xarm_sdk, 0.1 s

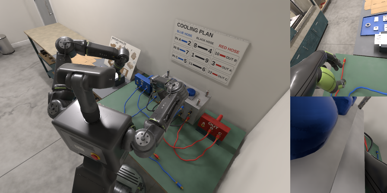R 532 -187 77, 4 -2 -100, -34 -94 0, 9, tips 15 34 124, 25 60 126, 7 57 125, -10 43 56, -22 42 51. L 434 168 271, 16 -9 -98, 34 -93 14, 31, tips 15 -24 124, 24 -70 125, 6 -69 125, -10 -40 66, -21 -39 60. Base. Camera -246 -342 922, 66 28 -70, 41 -91 2
right.set_servo_cartesian([532.3, -187.5, 76.9, 179.9, -2.6, -20.0])
right.set_gripper_position(84)
right.move_thumb(14.7, 33.7, 124.2)
right.move_index(25.0, 59.7, 125.9)
right.move_middle(6.8, 56.6, 125.0)
right.move_ring(-10.0, 43.3, 55.8)
right.move_little(-22.1, 42.1, 50.6)
left.set_servo_cartesian([434.1, 168.4, 271.1, 171.9, -7.1, 21.0])
left.set_gripper_position(272)
left.move_thumb(14.9, -23.7, 124.1)
left.move_index(23.9, -69.5, 125.4)
left.move_middle(6.3, -69.3, 125.3)
left.move_ring(-10.0, -40.0, 66.3)
left.move_little(-20.9, -39.5, 59.6)
base.move(0.0, 0.0, 0.0)

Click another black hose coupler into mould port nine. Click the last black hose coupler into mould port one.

right.set_servo_cartesian([532.4, -186.9, 77.4, 179.8, -2.6, -19.9])
right.set_gripper_position(0)
right.move_thumb(16.2, 46.2, 119.7)
right.move_index(22.5, 54.2, 122.9)
right.move_middle(5.8, 53.6, 122.5)
right.move_ring(-10.0, 42.3, 58.8)
right.move_little(-21.6, 40.6, 53.6)
left.set_servo_cartesian([434.3, 168.5, 271.0, 171.9, -7.0, 21.0])
left.set_gripper_position(275)
left.move_thumb(14.8, -23.8, 124.1)
left.move_ring(-10.0, -40.0, 66.2)
left.move_little(-20.7, -39.5, 59.8)
